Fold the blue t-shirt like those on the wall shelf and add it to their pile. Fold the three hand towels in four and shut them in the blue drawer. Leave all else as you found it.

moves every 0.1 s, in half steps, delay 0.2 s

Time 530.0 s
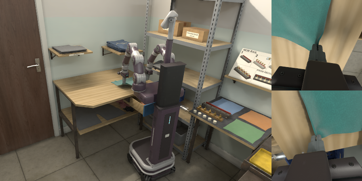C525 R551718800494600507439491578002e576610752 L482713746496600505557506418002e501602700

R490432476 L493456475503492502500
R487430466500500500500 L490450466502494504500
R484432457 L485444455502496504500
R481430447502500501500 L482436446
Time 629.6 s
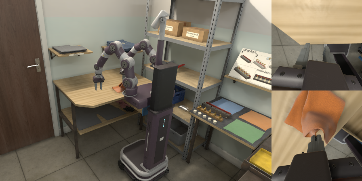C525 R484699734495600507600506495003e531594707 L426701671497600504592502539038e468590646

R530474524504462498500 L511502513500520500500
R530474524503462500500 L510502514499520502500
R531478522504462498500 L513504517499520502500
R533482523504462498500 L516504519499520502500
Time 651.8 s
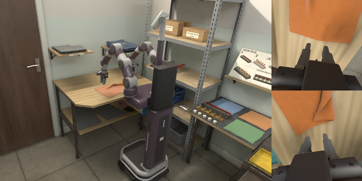C525 R498705775492599511432487572034e537603728 L432705712491599510569513429033e469598667

R542538461493490495500 L569538456495490494500
R542540461496492495500 L567540457495490494500
R538538464496492495500 L565538458495492497500
R532530469495494497500 L552532466495494497500
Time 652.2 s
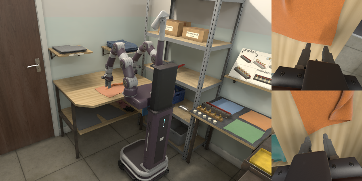C525 R506712767495600506426492567034e539602728 L447712702495600506574508433033e473597667

R523520477497494498500 L537522475498494496500
R511508488 L519510487
R503502495
hold
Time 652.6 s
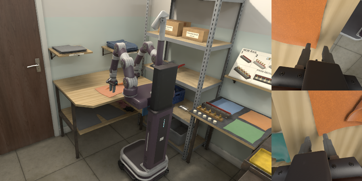C525 R512718762497600504423495563034e539603729 L456718697496600504577505436033e475598669

hold
R501510506502496501500 L495512494497502505500
R500522510504492505500 L487526491495504511503
R501528513503488507500 L483532490495506514500
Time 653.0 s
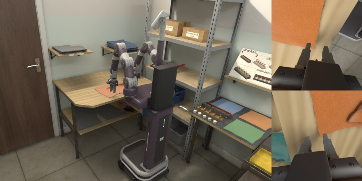C525 R512719762497600504422495563034e539604729 L456719696496600503577505436033e475598669

R501528513503488507503 L483530490498506513500
R502528511504488505500 L485530490498506513500
R501526508504490505500 L487528491496504512500
R501526506504494505500 L490526493499504509500
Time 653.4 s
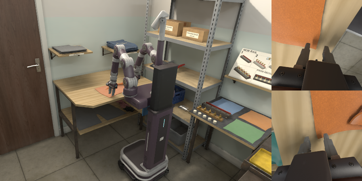C525 R512726765492600505417491556037e538608733 L452727694487599500573510433036e474604672

R499524504502498504497 L493524495499502504497
R500518500 L497518498
R500512500502500501496 L500512500500500503497
R497504500 L499504502
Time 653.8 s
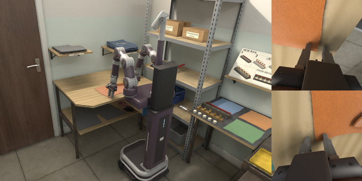C525 R512731766490599506416488553034e537612736 L451732693483599499572511431033e473609673

R496502502502500501496 L495504504503500502495
R495502504 L494506505
R495502504500500503496 L491504509503500502495
R492502504502500504500 L490504510504500505500
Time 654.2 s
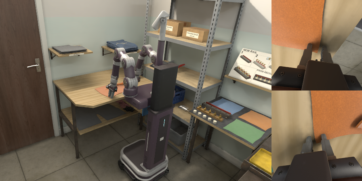C525 R512732766489599507416487553026e537613736 L451732693483598500571512431026e474610673

R493502503503500502495 L489504509504500505493
R492502504 L487504511505500503495
R492502504502500501495 L491504506503498502496
R491502506 L490506507
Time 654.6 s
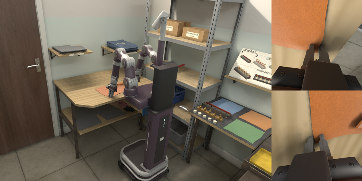C525 R511732766487599508416485553018e537613736 L451732694481598501571514431017e474610672

R493502503500500503496 L489506509502500504491
R493502503
R494500501502500501497 L489504505502500504497
R494500501
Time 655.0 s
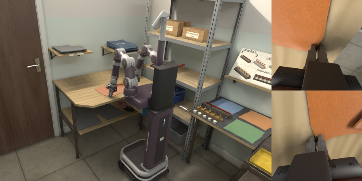C525 R510732767486599509417483553010e537613736 L450732695481598502571516431009e474611672

R494502501 L493504503
L495502504
R497500500
L497502500
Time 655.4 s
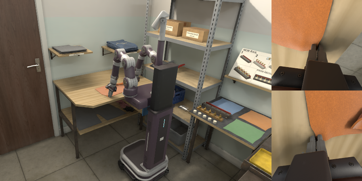C525 R509731768485598510417483553007e537613736 L449732695479598503571517432006e474611671

R498498499 L498500499498500499500
R498490499498502499500 L500490500499502494500
R500480497496504495500 L500482500498502489490
R500468497496504492500 L503470500498504486500
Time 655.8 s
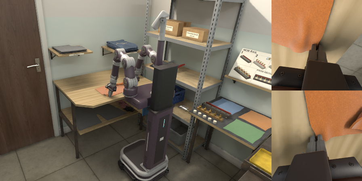C525 R509731768486599509417483553006e537613736 L448731696481598503571516431005e474610672

R501460496495506489495 L504464498497504483500
R502454497497506488500 L504460498500504480500
R502458497495506489500 L506462499500504480500
R502474497497504493500 L506474499500504486500
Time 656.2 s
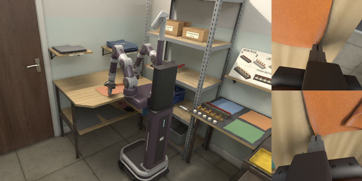C525 R508723768493600507418490557003e537608733 L448724696492600502571507430002e469602673

R501490498
L503498500
hold
hold
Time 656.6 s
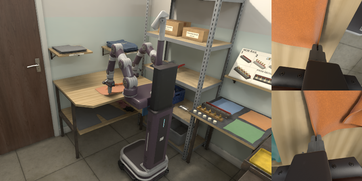C525 R509720767496600506419493558003e537607732 L449721697498600503570503428002e468600671

hold
hold
hold
R501498496 L502498497
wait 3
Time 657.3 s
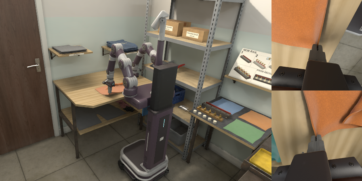C525 R509720767496600506419493558003e537606731 L449721696498600503570503428002e468600671

R503486495500504500500 L500484500500502500500
R505468489499508502500 L497468500502504501500
R508450481500510503500 L494450501503504502500
R511438478502514501500 L494440501504504505500
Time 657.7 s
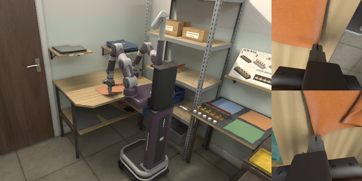C525 R509717766495600506420493560003e538604730 L448718697498600503569504428002e470598669

R512434477500514500500 L494434501504506505500
R512432477499514502500 L494432498503506502500
R514430470500514503500 L493430495503506502500
R514426466502514504500 L496428492504506505500
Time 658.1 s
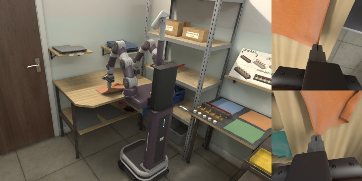C525 R511704762494600507427491567003e544595722 L447705697495600506566508425002e475590661

R517424463502514504500 L498426489504504505500
R521424461502514504500 L500424486505504503500
R522424459504512505500 L501424481505506503500
R523426457504510505500 L506428475505504503500
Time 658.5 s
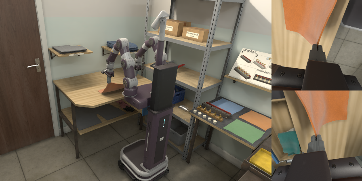C525 R514688755492599510434487574003e554586709 L446689695492599510563513424002e483583650

R525430454504508505500 L513430468504502505500
R528432451505504503500 L522434459505502506500
R530436448505502503500 L527436453507502505500
R531442446505500503500 L530442448505500503500
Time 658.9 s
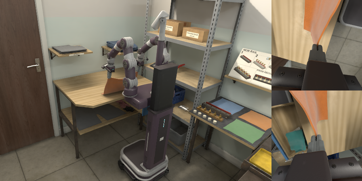C525 R519674745488598515439481577003e566580694 L448675689488598514561519423002e493579637

R534452443505500503500 L534454443503500502500
R537466441 L536468440503500502500
R540484440 L537486438
R539502442 L536502440497500500500
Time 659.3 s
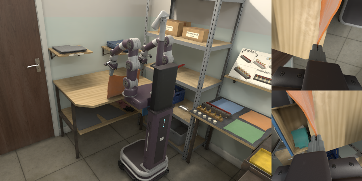C525 R526664734486597519440476576003e581579680 L455665677486597518560523424002e506578621

R533516454496500499500 L529516452494500498500
R521524471494500498500 L518526468495500497500
R507532490493500495500 L503532490495500497500
R495534507496500495500 L492536504495500497500
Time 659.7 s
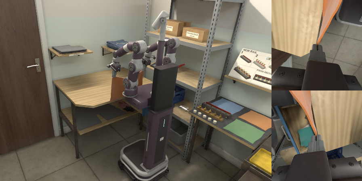C525 R533666724486598517440478577003e589580674 L462667667486598517560522423002e514580615

R487532518497500498500 L484532516495500497500
R484528523497500498500 L482528522
R485520521 L486520520498500499500
R490512515 L490512515
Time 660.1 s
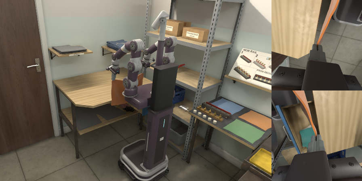C525 R531673726489598514439482577003e581579680 L459674669489599513561517423002e507578621

R495506507 L494504508
hold
hold
hold
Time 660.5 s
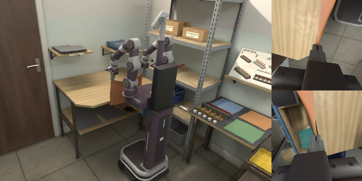C525 R530675728489598514439483577003e578579683 L458676672489599513561517423002e504578624

hold
L500500500
R500498503
hold
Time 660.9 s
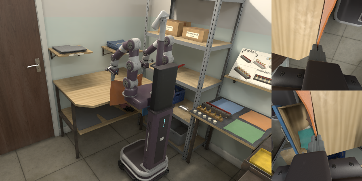C525 R530675728489598514439482577003e578579683 L458676671489599513561517423002e504578624

R499498502
hold
hold
hold
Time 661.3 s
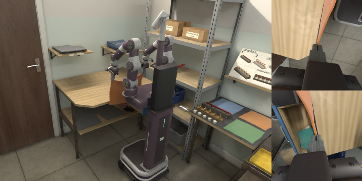C525 R530675729489598514439482577003e578578683 L458676671489599513561517423002e504578624

hold
hold
hold
hold
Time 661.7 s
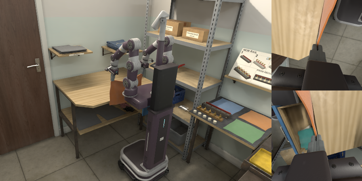C525 R530675729489598514439482577003e578578683 L458676671489599513561517423002e504578624

hold
hold
hold
hold
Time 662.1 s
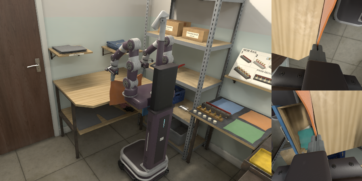C525 R530675729489598514439482577003e578578683 L458676671489599513561517423002e504578624

hold
hold
hold
hold
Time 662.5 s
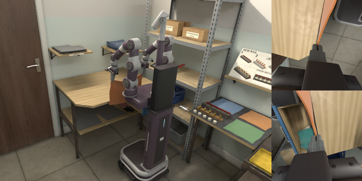C525 R530675729489598514439482577003e578578683 L458676671489599513561517423002e504578624

hold
hold
hold
hold
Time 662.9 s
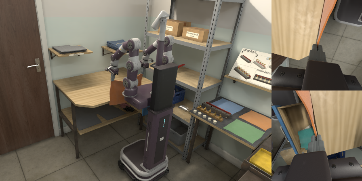C525 R530675729489598514439482577003e578578683 L458676671489599513561517423002e504578624

hold
hold
hold
hold
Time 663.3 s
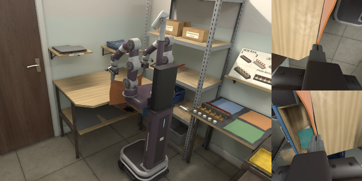C525 R530675729489598514439482577003e578578683 L458676671489599513561517423002e504578624

hold
hold
R493502513 L490502510
R483506527498502499500 L480504525
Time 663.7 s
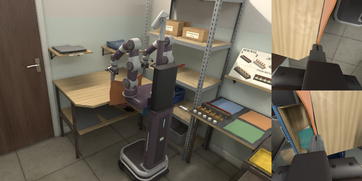C525 R530675729489598514439482577003e578578683 L458676671489599513561517423002e504578624

R471510543 L467508540498502499500
R466514552498502499500 L458512549
R462518554 L456516552
R463520552500500500500 L457518553500500500500
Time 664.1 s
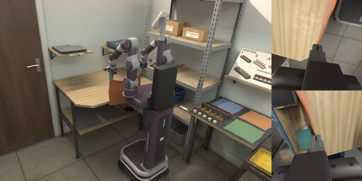C525 R523677738491599512439485578003e570579691 L450678680491599512561515422002e496578632

R464524550500500500500 L460522550
R464528550 L462526549500500500500
R464530550499500502500 L463530548
R465530549 L463530548
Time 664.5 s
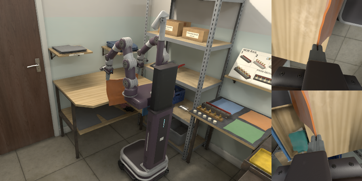C525 R516682748491599511439486578003e559582702 L442683689491599511561514422002e485581644

R465532546500500500500 L463532548500500500500
R465534546 L465532546
R465536546 L465534546
R465536546 L463534548
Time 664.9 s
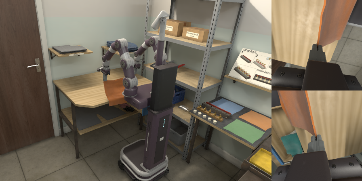C525 R508689758492599510438487578003e549588713 L434690699492599510562513422002e475587655

R466532544 L463532548
R465530546 L463528548
R463526548 L463524548503502502500
R462524549503502502500 L462522549
